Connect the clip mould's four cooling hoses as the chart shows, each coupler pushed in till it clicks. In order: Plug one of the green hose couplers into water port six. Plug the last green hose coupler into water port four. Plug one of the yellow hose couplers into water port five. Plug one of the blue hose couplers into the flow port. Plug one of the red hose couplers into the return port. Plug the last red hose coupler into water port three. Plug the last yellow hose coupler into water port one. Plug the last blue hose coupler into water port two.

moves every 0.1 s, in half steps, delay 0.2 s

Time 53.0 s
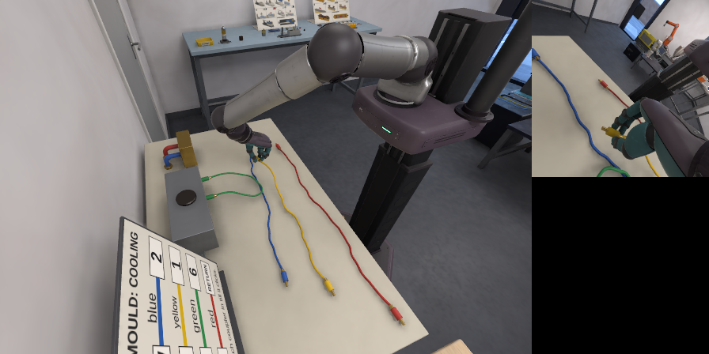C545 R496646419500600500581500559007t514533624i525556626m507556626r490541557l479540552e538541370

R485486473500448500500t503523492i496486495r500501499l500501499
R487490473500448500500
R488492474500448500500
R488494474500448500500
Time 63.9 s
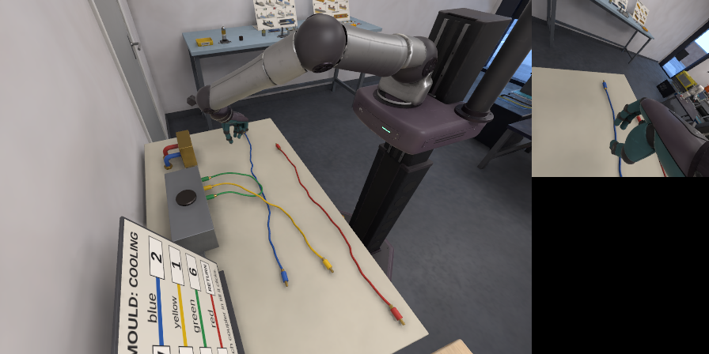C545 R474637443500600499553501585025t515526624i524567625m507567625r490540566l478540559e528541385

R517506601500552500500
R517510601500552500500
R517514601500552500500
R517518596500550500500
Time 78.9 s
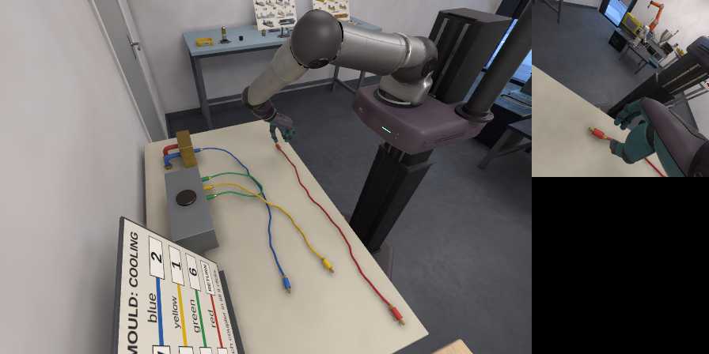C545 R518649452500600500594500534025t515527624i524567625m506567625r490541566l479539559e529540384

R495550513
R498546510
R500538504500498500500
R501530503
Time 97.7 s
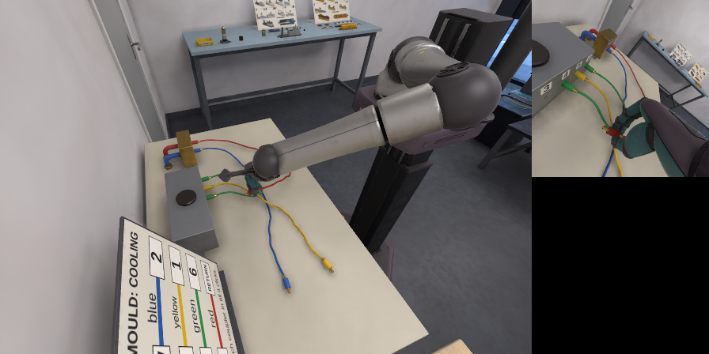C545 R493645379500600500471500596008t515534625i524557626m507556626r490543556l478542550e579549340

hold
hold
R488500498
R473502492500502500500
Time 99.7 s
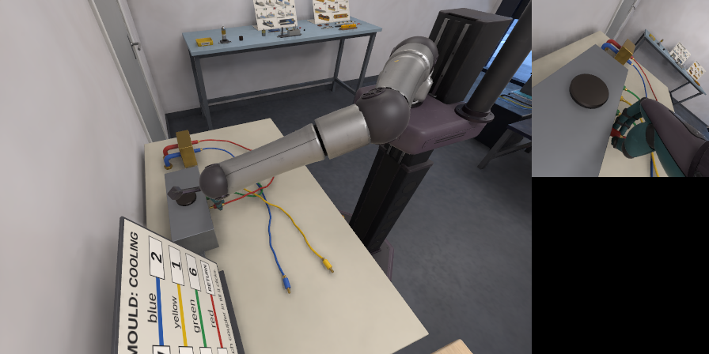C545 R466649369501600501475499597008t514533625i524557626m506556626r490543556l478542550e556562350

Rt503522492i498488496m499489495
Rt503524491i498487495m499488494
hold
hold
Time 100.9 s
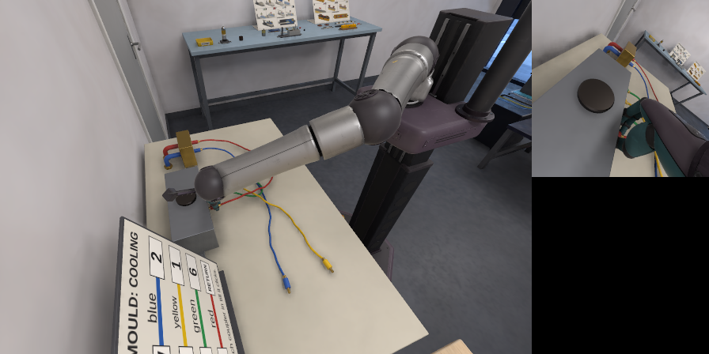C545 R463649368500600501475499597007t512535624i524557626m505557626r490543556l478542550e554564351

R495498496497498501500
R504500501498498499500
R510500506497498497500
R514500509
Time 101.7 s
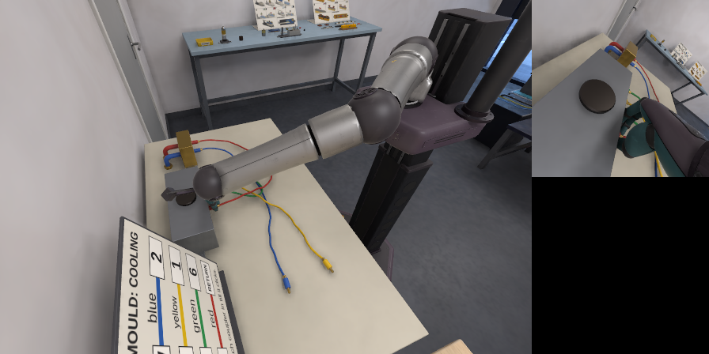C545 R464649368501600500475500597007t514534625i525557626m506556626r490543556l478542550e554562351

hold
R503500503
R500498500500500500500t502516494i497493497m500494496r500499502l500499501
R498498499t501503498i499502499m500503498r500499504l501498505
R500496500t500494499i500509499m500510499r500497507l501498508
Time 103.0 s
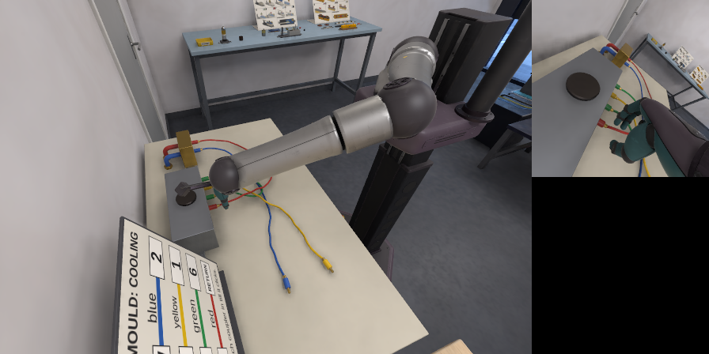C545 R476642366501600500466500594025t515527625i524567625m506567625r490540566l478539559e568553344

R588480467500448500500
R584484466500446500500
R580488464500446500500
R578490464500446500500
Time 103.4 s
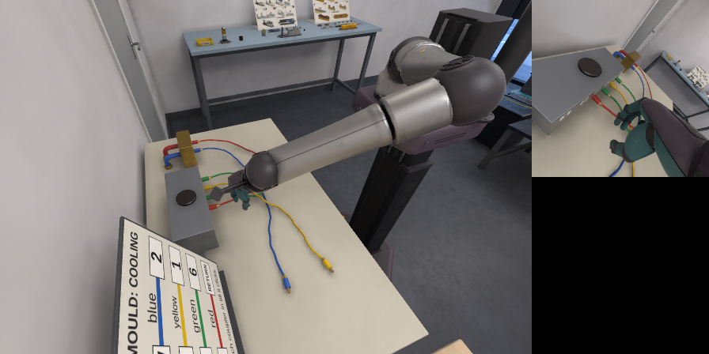C545 R489639361500600500442500581025t515527625i524567625m506567625r490540566l478539559e585544340

R576492463500446500500
R574494464500446500500
R572496463500446500500
R570496463500446500500
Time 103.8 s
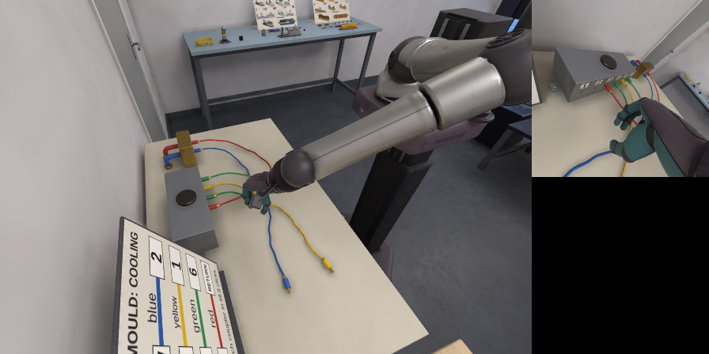C545 R501637355500600501421500561025t515527625i524567625m506567625r490540566l478539559e597535340

R570498463499446502500
R570500463500446500500
R569500464500446500500
R567502464500446500500
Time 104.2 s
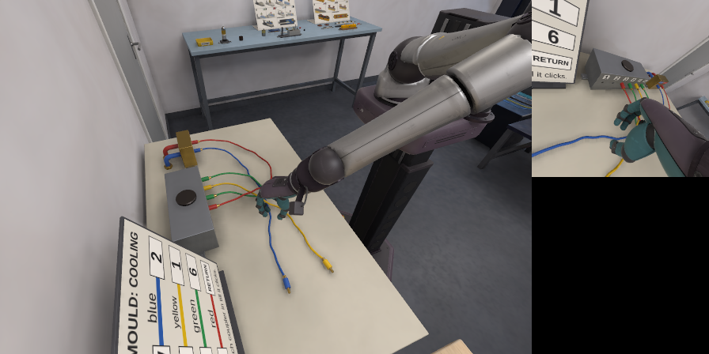C545 R511637349500600501407500536025t515527625i524567625m506567625r490540566l478539559e604527343

R566504463500446500500
R566504463498446499500
R566506463498446499500
R566506463498446499500
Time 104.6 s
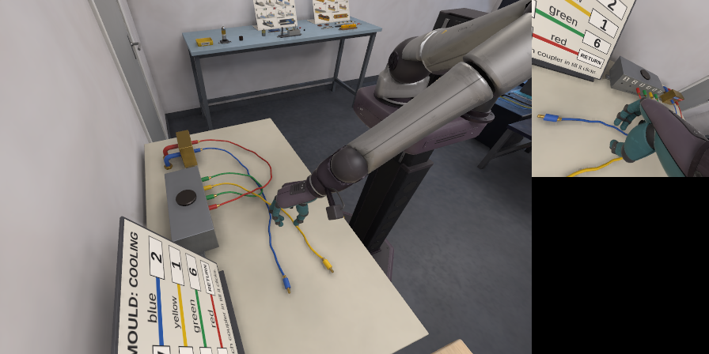C545 R521638343500600501400500508025t515527625i524567625m506567625r490540566l478539559e607520347

R563510464498446499500
R563512464500446500500
R560516465500448500500
R560520467500450500500
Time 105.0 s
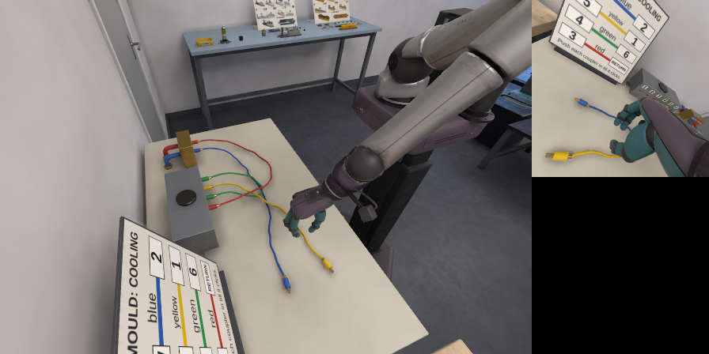C545 R531639337500600501402500479025t515527625i524567625m506567625r490540566l478539559e606515350

R552524471498456499500
R546528475498462499500
R535532481498472499500
R525536486498480499500
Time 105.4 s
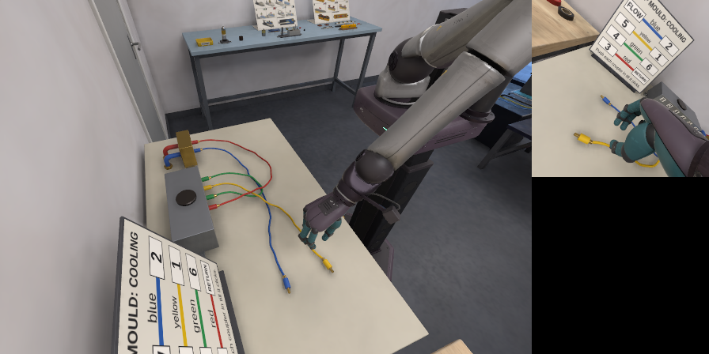C545 R539643331499600501410500456025t515527625i524567625m506567625r490540566l478539559e604514351

R515528493
hold
hold
hold
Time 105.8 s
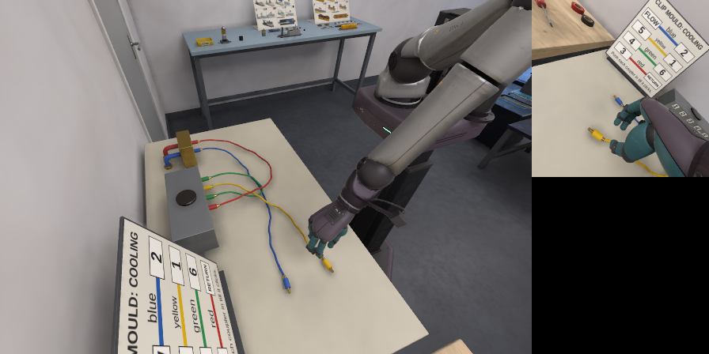C545 R542648329500600500414500448025t515527625i524567625m506567625r490540566l478539559e603517349

hold
R504512500500502500500
R508526495500504500500
R512540492500508500500
R512548490500510500500
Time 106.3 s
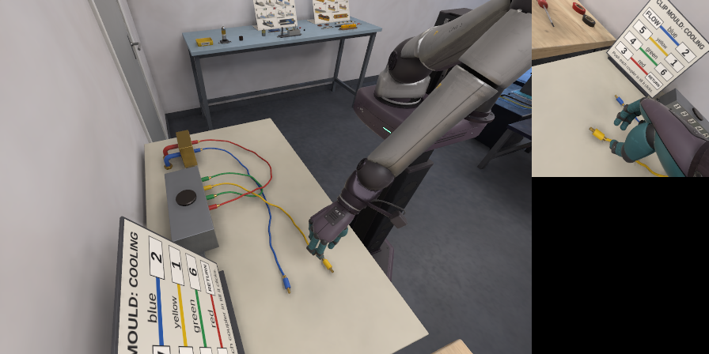C545 R542649329500600500414500449025t515527625i524567625m506567625r490540566l478539559e603519348

R511548494
R508546497500506500500
R504538500
R502528501
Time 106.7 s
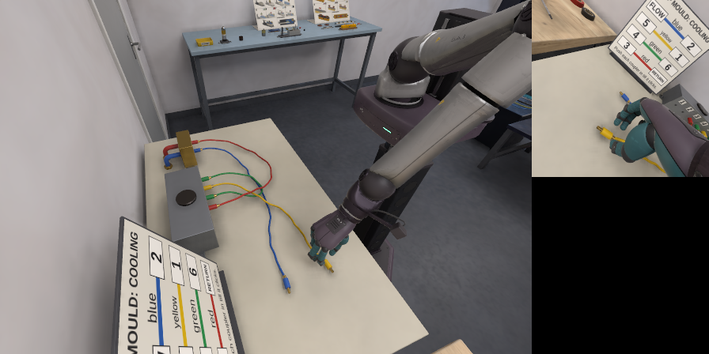C545 R544656327500600500412500452025t515527625i524567625m506567625r490540566l478539559e606527344

R501518503
hold
hold
hold
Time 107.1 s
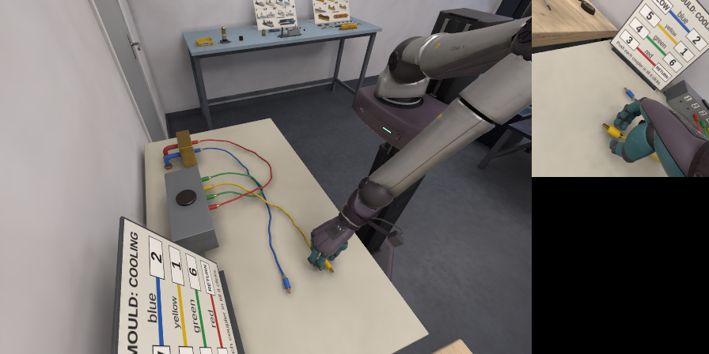C545 R544660327500600500412500453025t515527625i524567625m506567625r490540566l478539559e606530342

Rt500505500i500495500m500495500
hold
Rt500505500i500495500m500495500
Rt500507500i500495500m500495500
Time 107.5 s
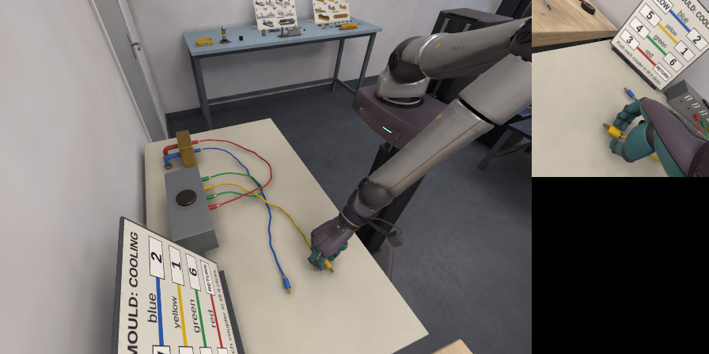C545 R545660327500600500412500453020t515528625i524563625m506563625r490540566l478539559e606530342

Ri500495500m500495500
Rt500508499i500494500m500495500
Rt500510499i500494500m500495500
Rt500505499i499499500m500495500
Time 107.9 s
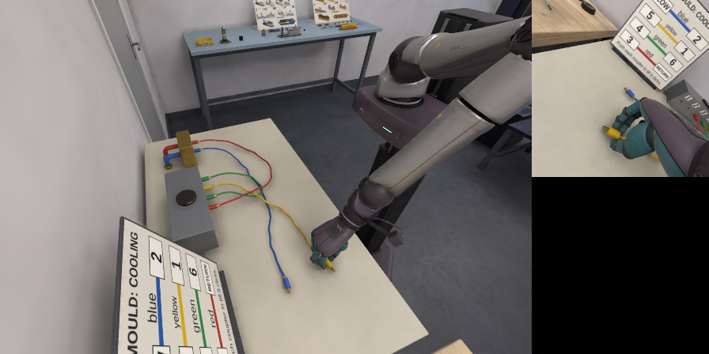C545 R545660327500600500412500453012t515530626i524558626m506557625r490540566l478539559e606530342

Rt501508498i499497499m500498499
Rt502518495i498491497m500493497r500501498l501500499
Rt503526491i498487496m500490495r500500497l501501497
Rt503529490i497487495m499489494r500500497
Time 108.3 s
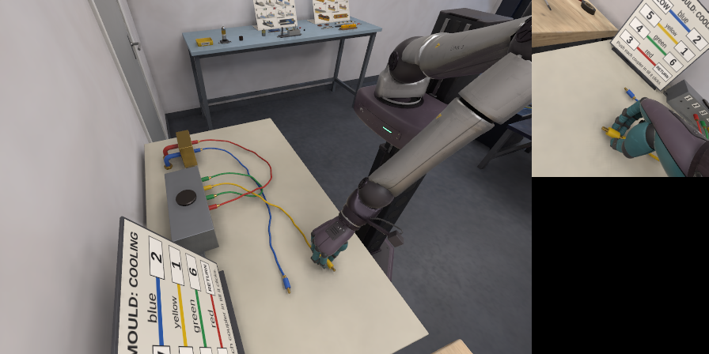C545 R545660327500600500412500453009t515531626i524556626m506555626r490540566l478539559e606530342

R499502502t503528490r500500497l501500497
R499488504r500500497l500500498
R493472506r500500497l500500498
R483450511500504500500
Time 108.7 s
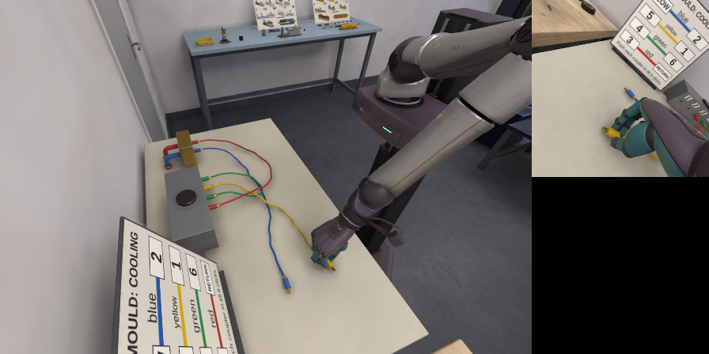C545 R545660327500600500412500453007t514532625i524556626m505554625r490540562l479540555e606530342

R475436516500508500500r500501497l500501498
R464436522501520498500
R455444528501530496500
R450454530502542494500r500501498l500501498
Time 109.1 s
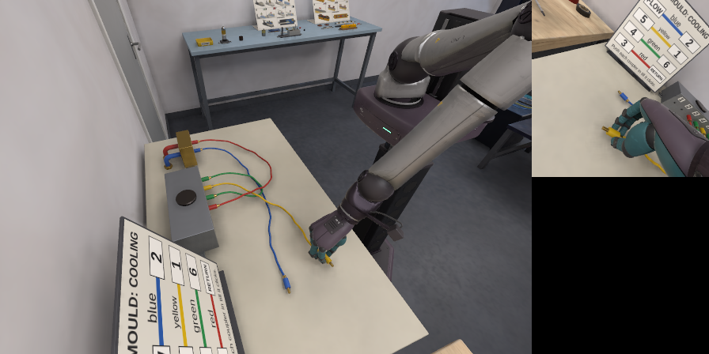C545 R541652329500600500410500457007t514532625i524556626m505554625r490541558l478541553e604522346

R450464530503548493500
R452472531503550493500
R454478532503550493500r499501499
R456482532502550494500
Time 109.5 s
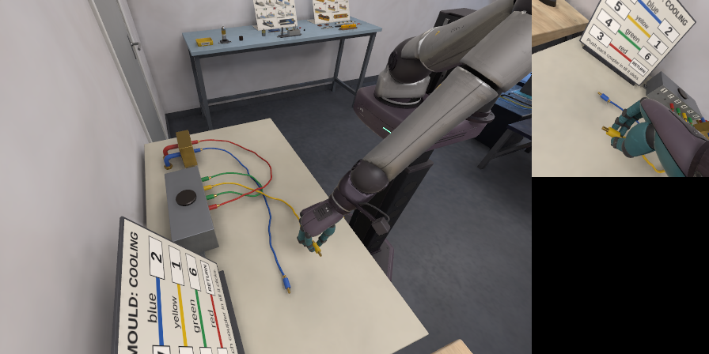C545 R534646333504600501402504479007t514533625i524556626m505554625r490542557l478541551e604518348

R457484533500552494500
R459488534500552494500
R460490532500552494500
R460492532501552492500
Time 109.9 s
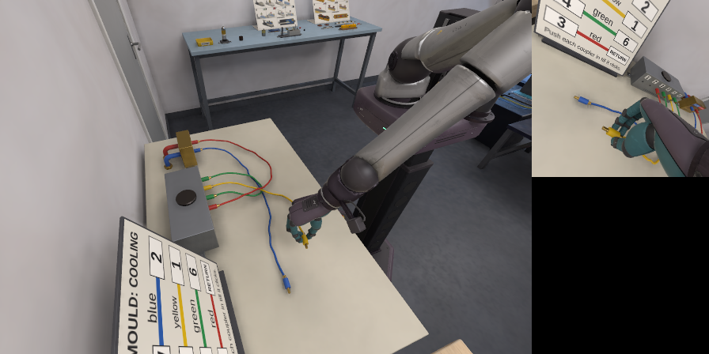C545 R527644338508600500400508506007t514533625i524556626m505554625r489542556l478542551e604521347

R462492533498552493500
R464494533498552493500
R463494535498552493500
R464496533498550493500
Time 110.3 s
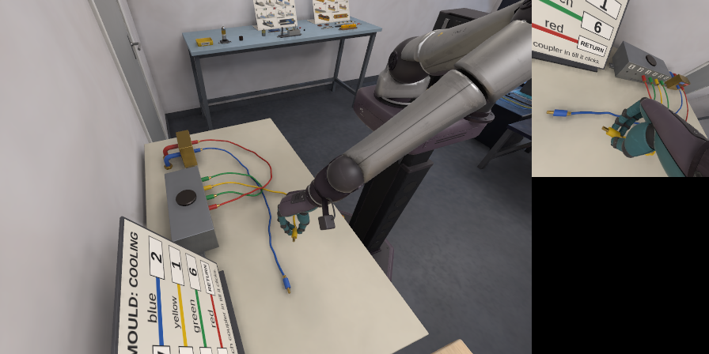C545 R521643342511599497406512533007t514533625i524556626m505554625r489542556l478542551e603524345

R464496533497550492500
R466498534496552494500
R465498536496552494500
R467500535496552494500
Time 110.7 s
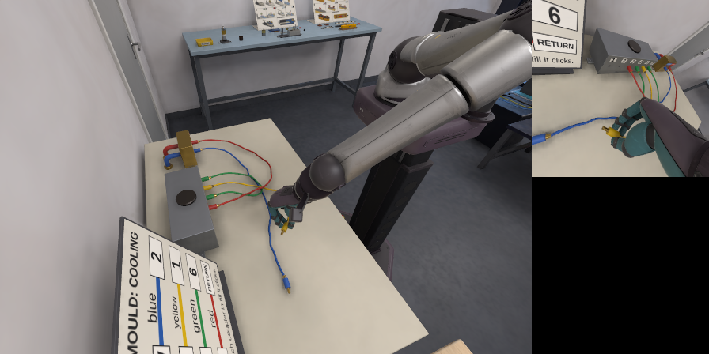C545 R515642347514599492419516557007t514533625i524556626m505554625r489542556l478542551e598528343

R467500535496552494500
R469500535494552493500
R469502535493550495500
R469502535493550495500
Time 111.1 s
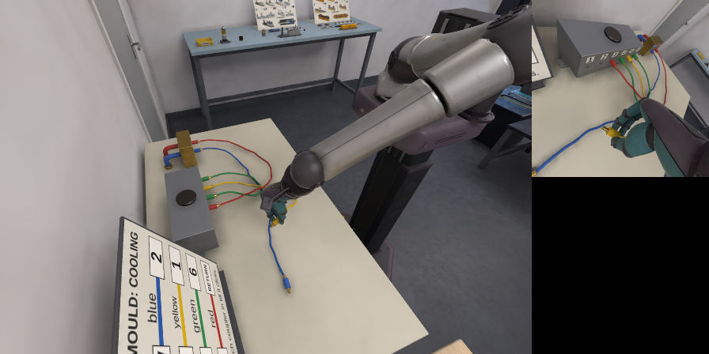C545 R510643352514598486438520576007t514533625i524556626m505554625r489542556l478542551e592531342

R470504534495546496500
R471504530495542496500
R473504526494536498500
R472506522496528499500
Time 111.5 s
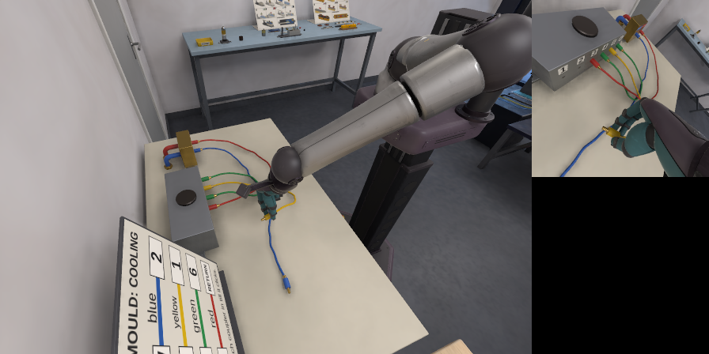C545 R505643356511597479460524589007t514533625i524556626m505555625r489542556l478542551e584534343

R474508518496518499500
R480508512498510499500
hold
hold
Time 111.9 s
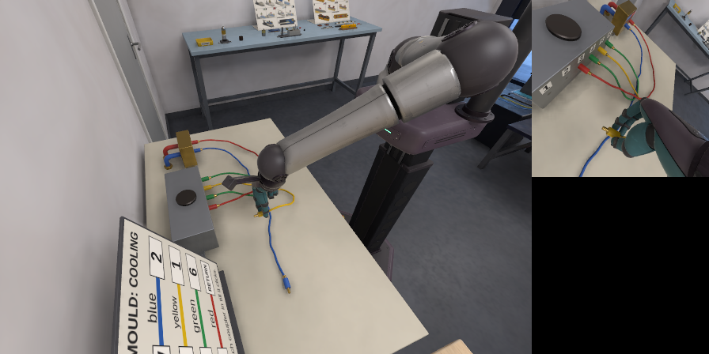C545 R501645359509597476472526592007t514533625i524556626m505555625r489542556l478542551e579536344

hold
hold
R485500499
R471502493500502500500
R454508487501502498500
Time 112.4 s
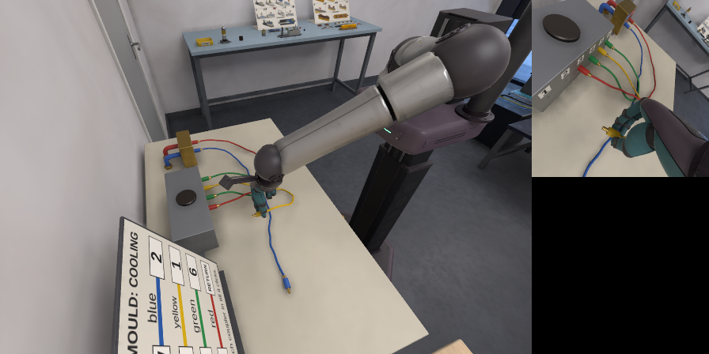C545 R500645359509597476472526593007t514533625i524556626m505555625r489542556l478542551e578536344

R443514482501504498500
R433518479
R428520477
R428518477499502497500
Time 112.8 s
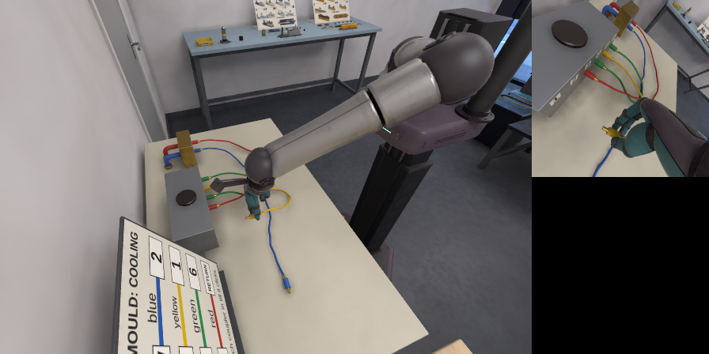C545 R493646357510597476474525593007t514533625i524556626m505555625r489542556l478542551e572541345

R433514479
R443508482
R452502486
R461500489499500502500
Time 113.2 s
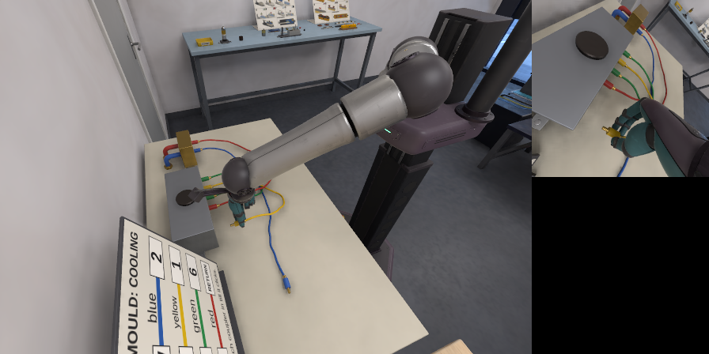C545 R482649353511597476475526593007t514533625i524556626m505555625r489542556l478542551e562548347

R469498492
R475498493
R481498495
R482498495
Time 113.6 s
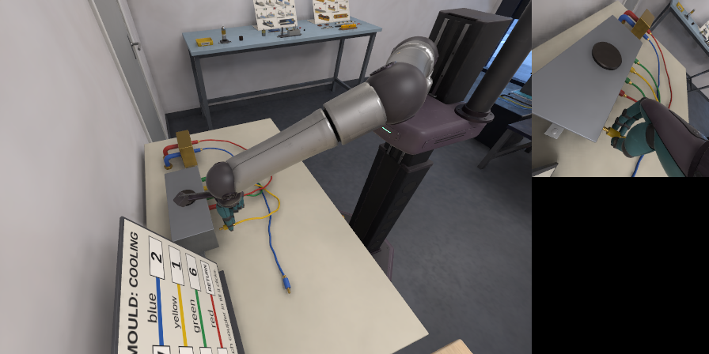C545 R476650351510597476475526593007t514533625i524556626m505555625r489542556l478542551e558551349

R487498495
hold
hold
hold
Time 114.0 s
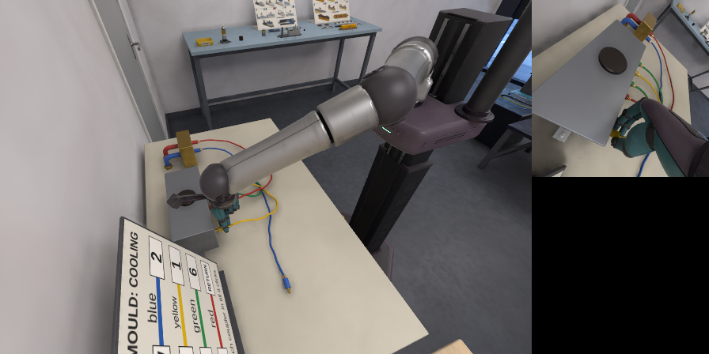C545 R473650349510597476475526593007t514533625i524556626m505555625r489542556l478542551e556553350

R497498501
hold
hold
R491498496499500502500
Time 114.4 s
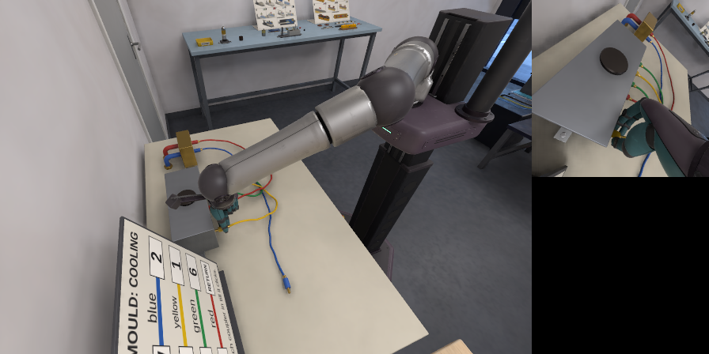C545 R473650349510597476475526593007t513533625i524556626m505555626r489542556l478542551e556553351

R484496492
R478496490500500504500
R477494487
R477494487500500506500
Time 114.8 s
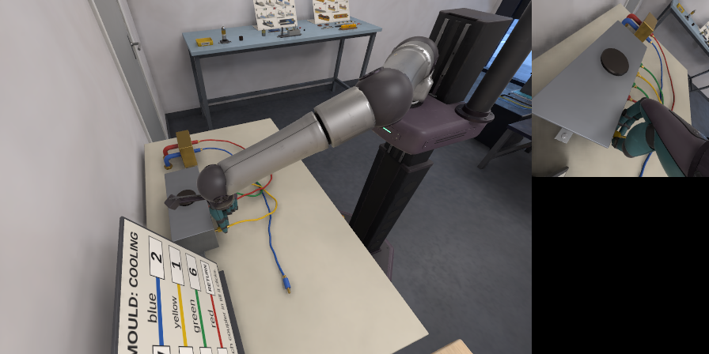C545 R472650349510597476475525594007t512533625i524556626m505555626r489542556l478542551e555554351

R475494486
hold
hold
R490496494497498503500
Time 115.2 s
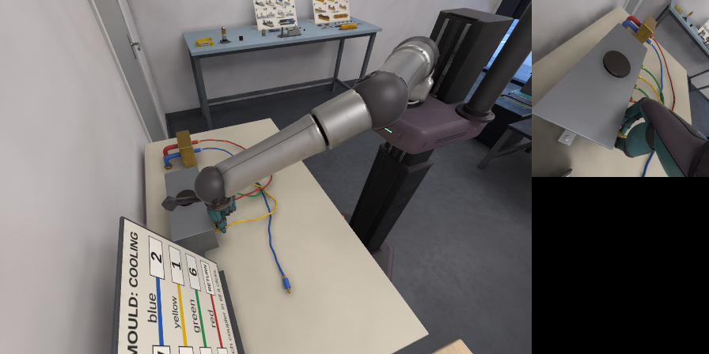C545 R471650349509597477476524594007t510535625i524556626m505557626r489542556l478542551e554556352

R499496502496498499500
R505498504
R508498507497498497500
R508498507
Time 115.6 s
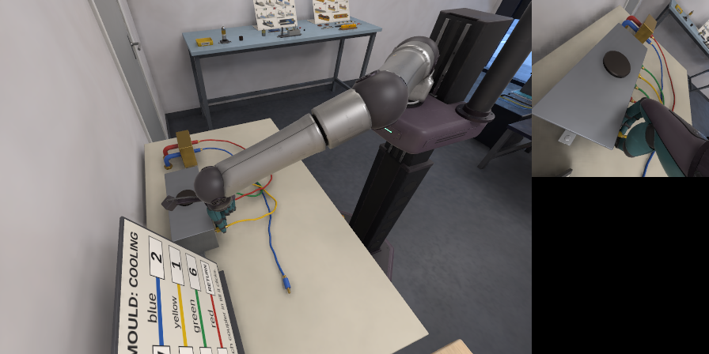C545 R471650349510597477476525594007t510534625i524556626m505557626r489542556l478542551e554555352

hold
hold
Rt505519494i498489497m500490496r500501499
Rt505520493i498489496
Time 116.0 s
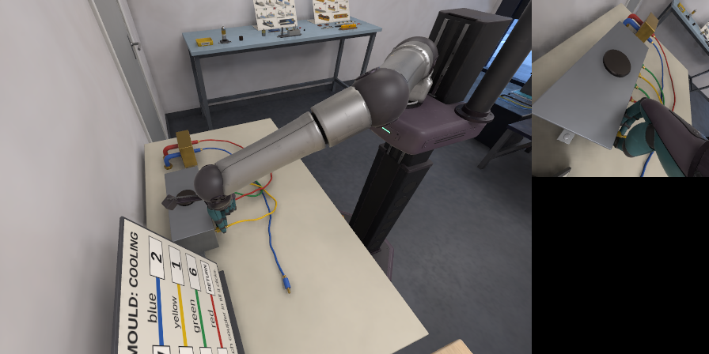C545 R472650349511596476475526593007t512534625i524556626m505556626r489542556l478542551e554553351

Rt505523492i497488495m500489495
Rt505526490i496486494m500487493
R506496502499500502500m500487494
R506494500501500503500
hold
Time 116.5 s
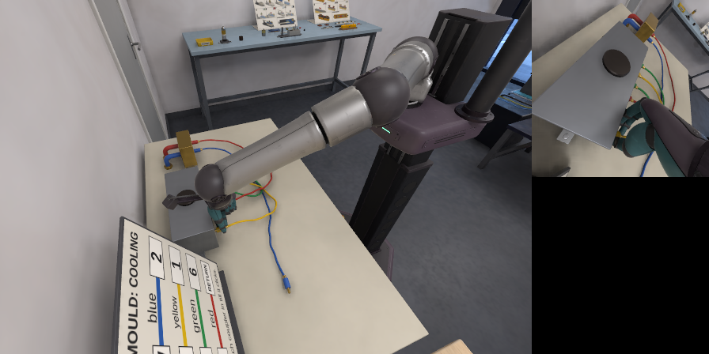C545 R472650349511596476475526593007t513533625i525556626m506556626r490543556l478542551e555553351

R503494499
R496496499499500502500
R491496495
R486496492499500504500
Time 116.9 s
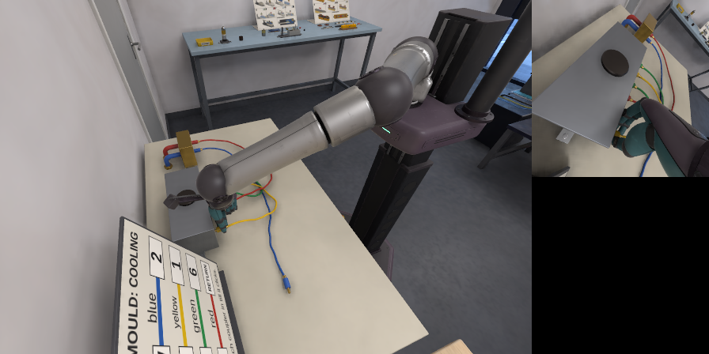C545 R472649349510597477475525594007t514534625i525556626m507556626r490543556l478542551e556553351

R481496488
R475494486
R472494485498498506500
hold
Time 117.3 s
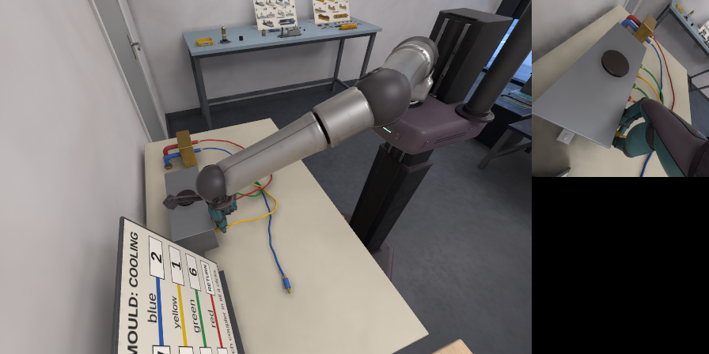C545 R472649349509597477476525594007t512534625i525556626m507556627r490543556l478542551e554555352

hold
R493494495497498501500
R504496501
R509498505496498499500e514492492
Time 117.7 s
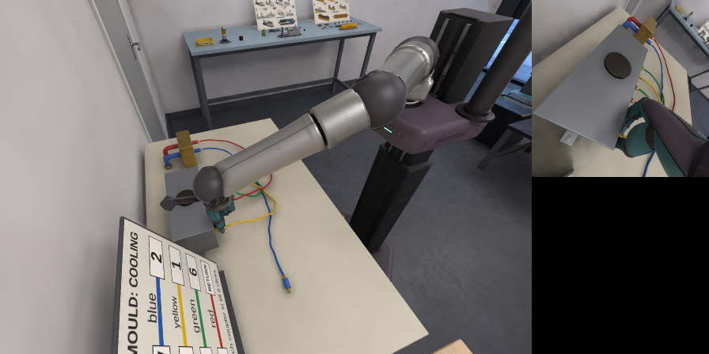C545 R470649348509597477475524594007t511535625i525556626m506557627r490543556l478542551e553555352

R512498509497498497500e511494494
R512498509e508494497
hold
hold
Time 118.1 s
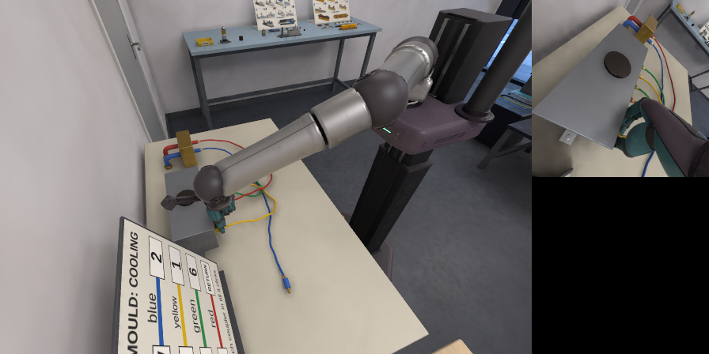C545 R471649348510597476475526593007t513534625i525556626m507556627r490543556l478542551e555554351

hold
hold
R503498503t503523491i497488495m498490494r500500501
R497498501500500500500t501511496i498497498m499498497r500499504l501498502
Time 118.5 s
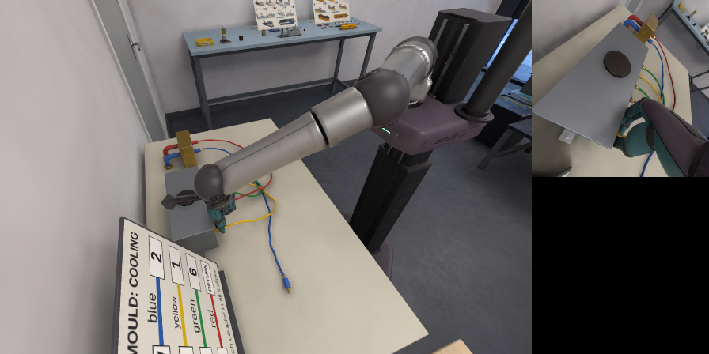C545 R471649349510596476475526593007t515534625i525556626m507556627r490543556l478542551e555553351

Rt500498498i499507499m500508498r500498508l500499505
R499496504t500493499i500510499m500511499r500499505l500498505
R508488507t501492500i500510499m500511500
R517480511i499505500m499505501r500500502l500500502
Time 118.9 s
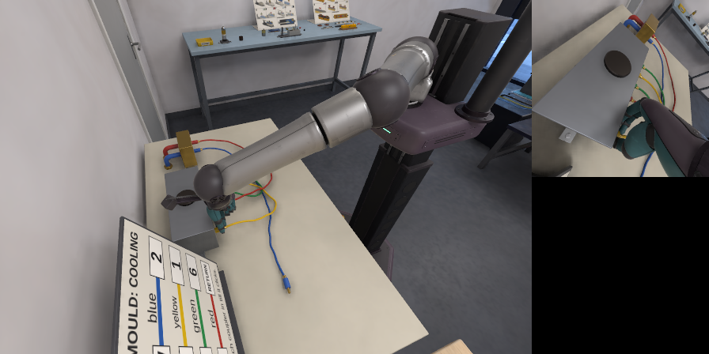C545 R471649348511596476475526593015t515532624i524562625m507562625r490541562l478540555e555554351

R534470513t500498500l501500502
R547462518m500499500r500500502
R560454521499498502500r500500502l501500502
R570452525499496502500
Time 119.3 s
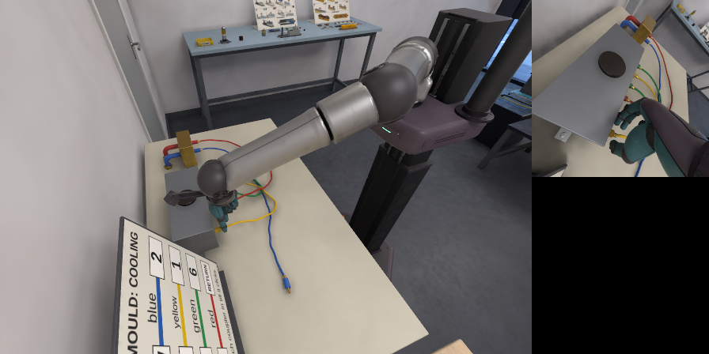C545 R475646350510596476475526593026t515526624i523567625m506567625r490541564l478539558e558549350

R575460527499492504500r500499501
R574472526500488504500
R562490522500488504500
R547504516500490504500
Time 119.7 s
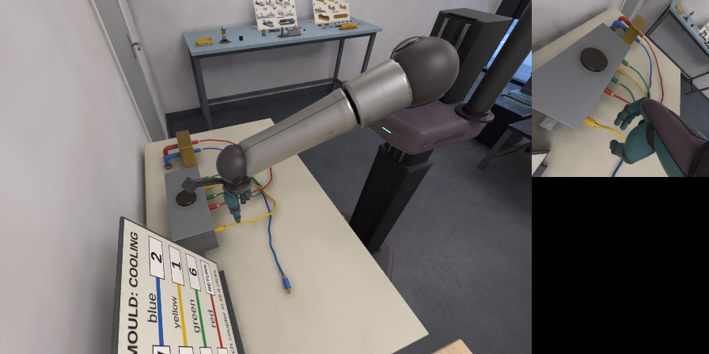C545 R485639353509596475471526592025t515527624i523567625m506567625r490540566l479539559e568539347

R528510511
R515506506499496502500
hold
hold
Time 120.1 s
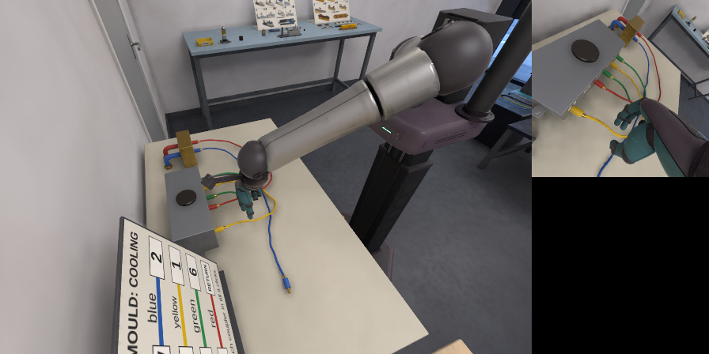C545 R491640355509597476467526591025t515527624i523567625m506567625r490540566l479539559e573536346

hold
R510496497500496500500e511506494
R515494489500494500500e520502493
R522492481502486501500
R522492476504478501500
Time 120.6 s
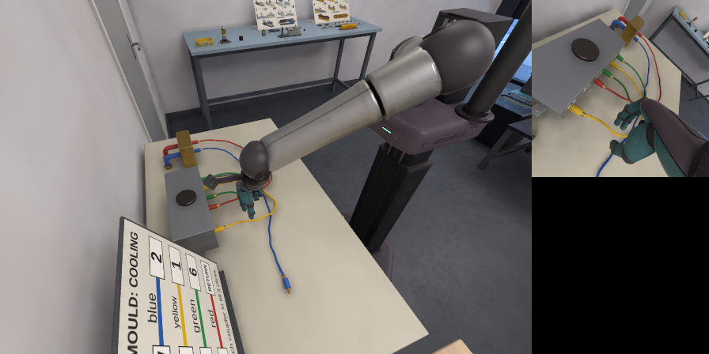C545 R492640355509597476465526590025t515527624i523567625m506567625r490540566l479539559e575536345

R523492473506470502500
R525496469506464502500
R527496463507458505500
R528496459507454505500
